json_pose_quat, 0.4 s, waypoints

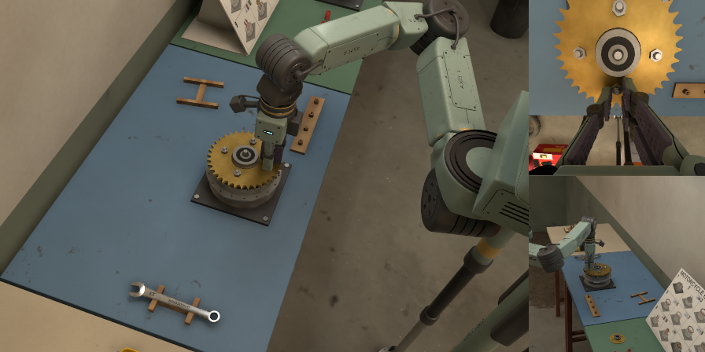R 576 -2 107, 0 0 -100, 16 -99 0, 13. Base. Camera 337 621 903, 23 -57 -79, -89 -46 8
{"arm": {"position": [0.576, -0.002, 0.107], "rotation": [0.000, -0.997, -0.081, 0.000], "gripper": 0.013}, "base": [0.000, 0.000, 0.000]}

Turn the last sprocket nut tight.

{"arm": {"position": [0.577, 0.002, 0.107], "rotation": [0.000, -0.939, 0.343, 0.000], "gripper": 0.008}}
